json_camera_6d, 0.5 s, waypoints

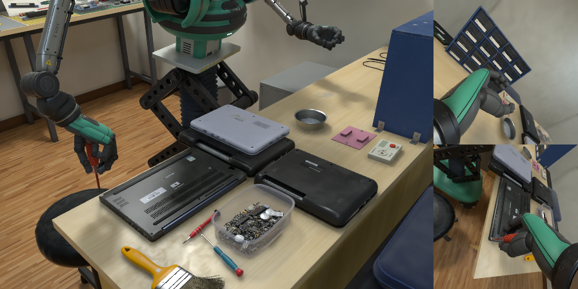R -272 51 876, -11 92 38, 89 -8 44, 9, tips 16 33 124, 24 59 125, 6 56 125, -10 43 56, -22 42 51. L 373 -357 1317, -19 52 -83, -98 -5 20, 42, tips 15 -18 124, 23 -75 126, 6 -75 125, -10 -40 66, -21 -39 60. Base. Camera 584, -2 -86 -51
{"right": {"position": [-0.272, 0.051, 0.876], "rotation": [-0.437, -0.390, 0.810, 0.893, -0.078, 0.444], "gripper": 0.009, "thumb": [0.016, 0.033, 0.124], "index": [0.024, 0.059, 0.125], "middle": [0.006, 0.056, 0.125], "ring": [-0.010, 0.043, 0.056], "little": [-0.022, 0.042, 0.051]}, "left": {"position": [0.373, -0.357, 1.317], "rotation": [-0.058, -0.849, -0.524, -0.979, -0.054, 0.195], "gripper": 0.042, "thumb": [0.015, -0.018, 0.124], "index": [0.023, -0.075, 0.126], "middle": [0.006, -0.075, 0.125], "ring": [-0.010, -0.040, 0.066], "little": [-0.021, -0.039, 0.060]}, "base": [0.000, 0.000, 0.000]}

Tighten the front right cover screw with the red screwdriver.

{"right": {"position": [-0.273, 0.051, 0.878], "rotation": [-0.995, 0.093, 0.041, 0.005, -0.351, 0.936], "gripper": 0.001, "thumb": [0.018, 0.050, 0.119], "index": [0.022, 0.049, 0.122], "middle": [0.006, 0.051, 0.122], "ring": [-0.010, 0.044, 0.056], "little": [-0.021, 0.042, 0.050]}, "left": {"position": [0.373, -0.357, 1.317], "rotation": [-0.058, -0.850, -0.524, -0.979, -0.054, 0.195], "gripper": 0.042, "thumb": [0.015, -0.018, 0.125], "index": [0.023, -0.075, 0.126], "middle": [0.006, -0.075, 0.125], "ring": [-0.010, -0.041, 0.066], "little": [-0.021, -0.039, 0.060]}, "base": [0.000, 0.000, 0.000]}
